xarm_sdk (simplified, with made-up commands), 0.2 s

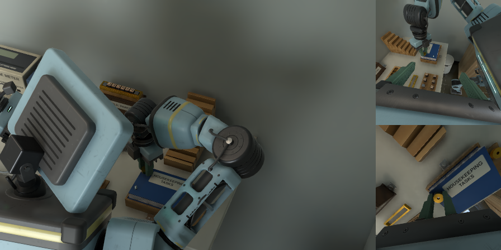R 456 -170 74, -1 0 -100, -63 -78 0, 22. L 365 62 255, -2 -84 -54, -98 11 -14, 110. Base. Camera -530 -492 1295, 69 14 -71, 20 -98 0
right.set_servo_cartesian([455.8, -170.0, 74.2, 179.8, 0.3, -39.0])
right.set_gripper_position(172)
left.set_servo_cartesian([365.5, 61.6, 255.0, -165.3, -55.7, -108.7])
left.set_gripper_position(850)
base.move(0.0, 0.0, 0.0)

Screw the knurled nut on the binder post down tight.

right.set_servo_cartesian([453.7, -170.7, 74.2, 179.2, -0.3, -67.1])
right.set_gripper_position(102)
left.set_servo_cartesian([365.1, 61.2, 255.1, -165.3, -55.7, -108.7])
